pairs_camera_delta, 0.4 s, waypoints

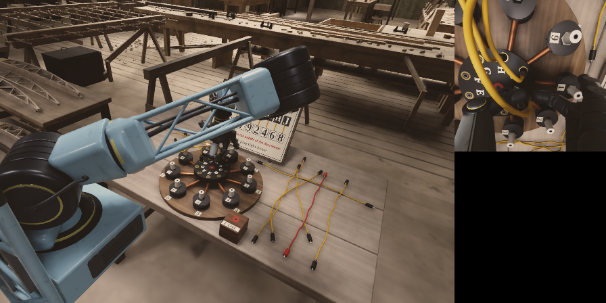R -32 24 1152, -6 80 60, 47 -51 72, 7, tips 0 -17 157, 30 100 175, 0 13 160, -30 108 170. Base. Camera 1621, 6 -82 -56

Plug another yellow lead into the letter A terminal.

position x=-1 y=+10 z=+7 rotation rx=-0.1 ry=+0.0 rz=+0.0 grip=-7 thumb thumb_x=+0 thumb_y=+17 thumb_z=-10 index index_x=+0 index_y=+0 index_z=+0 middle middle_x=+0 middle_y=-28 middle_z=-19 ring ring_x=+0 ring_y=+0 ring_z=+0 | base forward=+0 left=+0 turn_left=+0.0
